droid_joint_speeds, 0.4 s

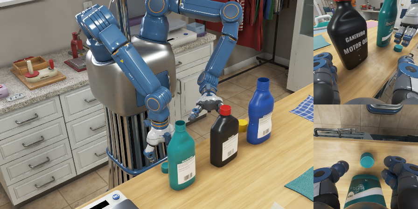R joints 16 64 8 82 -45 39 -65, 535 -225 976, -1 0 -100, 0 100 0, 62, tips 0 -43 116, 15 42 117, -15 42 117. L joints 35 80 22 109 -54 -49 53, 523 25 1015, 73 -64 -23, -66 -75 0, 115, tips 0 72 116, 15 -70 118, -15 -70 118. Torso joints 408. Camera 1395 -824 1765, -72 49 -49, 60 80 -7

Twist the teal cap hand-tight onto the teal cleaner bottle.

[0.00, 0.04, 0.00, -0.04, 0.00, 0.01, -0.01, 0.47, 0.000, 0.000, 0.000, 0.001, -0.005, 0.000, 0.000, -0.004, 0.000, 0.00, 0.00, 0.00, -0.01, 0.00, 0.00, 0.00, 0.00, 0.000, 0.000, 0.000, 0.000, 0.000, 0.000, 0.000, 0.000, 0.000, 0.000]
